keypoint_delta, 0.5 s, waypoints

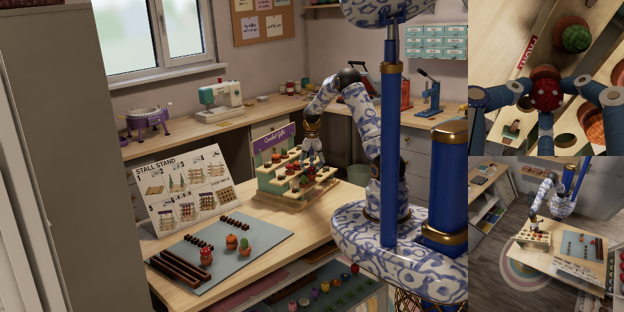R 272 729 1800, -5 100 1, -75 -4 66, 33, tips 0 -25 146, 22 12 146, -21 12 146. Base. Camera 1661, -3 33 94, 99 10 0

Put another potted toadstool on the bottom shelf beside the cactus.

R498519502490500508512501488t500503499i496498499m503498499
